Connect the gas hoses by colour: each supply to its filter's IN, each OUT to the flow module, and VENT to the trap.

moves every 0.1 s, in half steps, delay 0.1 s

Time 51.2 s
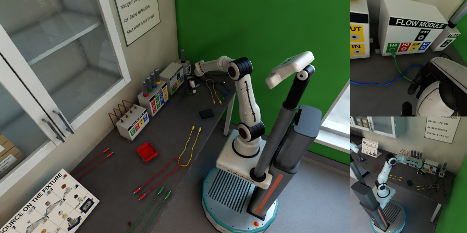C547 R512779570495596473470524592009t524545654i525589657m509562605r486557594l470556585e571661476

R548500520492462507500
R550500521491460508500
R552500522489456512500
R553500523488454516500
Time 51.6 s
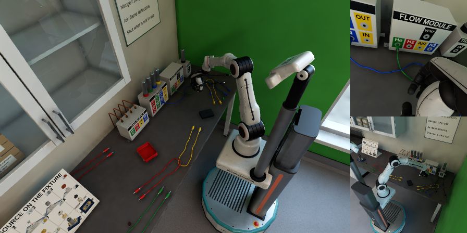C547 R524779575500593464440528575009t524545654i525589657m509562605r486557594l470556585e576666487

R558500528488450516500
R559498529490450517500
R565500532495448518500
R567500536498448520500
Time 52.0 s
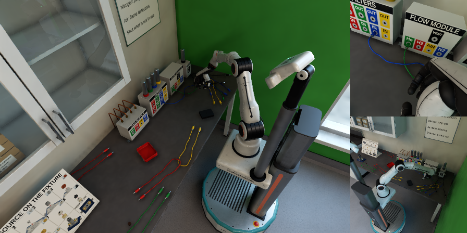C547 R535779581502591459416524548009t524545654i525589657m509562605r486557594l470556585e580674499

R569502537500448521500
R569512537502448522500
R560532532502456522500
R553550528501462519500
